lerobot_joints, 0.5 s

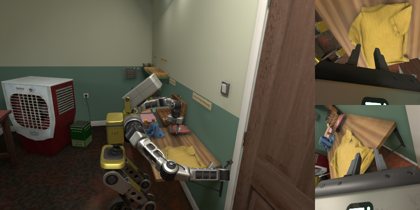R joints 55 57 -55 59 -45 77 -57, 531 -315 831, 22 86 -46, 75 -45 -49, 34. L joints 96 18 -79 103 -78 101 -35, 360 11 941, -6 -1 -100, 84 -54 -4, 35. Torso joints 304. Base. Camera -30 -1246 1570, 19 93 -31, 98 -19 3
{"right_j1.pos": 54.5, "right_j2.pos": 56.6, "right_j3.pos": -55.2, "right_j4.pos": 58.8, "right_j5.pos": -44.8, "right_j6.pos": 76.9, "right_j7.pos": -56.8, "right_grip.pos": 31, "left_j1.pos": 95.6, "left_j2.pos": 17.7, "left_j3.pos": -78.6, "left_j4.pos": 103.2, "left_j5.pos": -78.1, "left_j6.pos": 100.8, "left_j7.pos": -35.0, "left_grip.pos": 32, "t1.pos": 304.2, "forward.pos": 0.0, "left.pos": 0.0, "turn_left.pos": 0.0}

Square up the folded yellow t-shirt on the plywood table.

{"right_j1.pos": 50.8, "right_j2.pos": 55.8, "right_j3.pos": -53.2, "right_j4.pos": 56.5, "right_j5.pos": -39.5, "right_j6.pos": 77.2, "right_j7.pos": -57.7, "right_grip.pos": 31, "left_j1.pos": 96.2, "left_j2.pos": 18.5, "left_j3.pos": -79.4, "left_j4.pos": 101.3, "left_j5.pos": -75.5, "left_j6.pos": 100.8, "left_j7.pos": -59.0, "left_grip.pos": 32, "t1.pos": 302.5, "forward.pos": -0.1, "left.pos": 0.0, "turn_left.pos": 0.0}
